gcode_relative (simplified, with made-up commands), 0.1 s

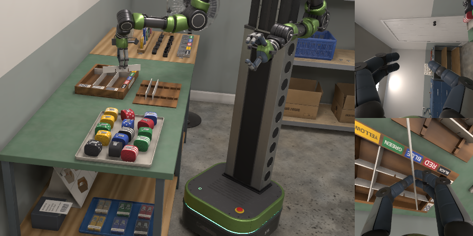R 459 -456 103, 6 13 -99, 42 90 15, 0, tips 0 -7 144, 12 7 146, -12 7 146. L 442 221 349, 99 -6 16, 17 11 -98, 55, tips 0 37 135, 12 -35 135, -12 -36 136. Base. Camera 1850 1063 845, -69 -57 -44, -66 75 7

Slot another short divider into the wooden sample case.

T1 G91 G1 X1.9 Y-17.1 Z-3.1 A0.3 B-0.1 C-6.6 S0.0
T2 G91 G1 X0.0 Y0.0 Z0.0 A0.0 B0.0 C0.0 S55.2
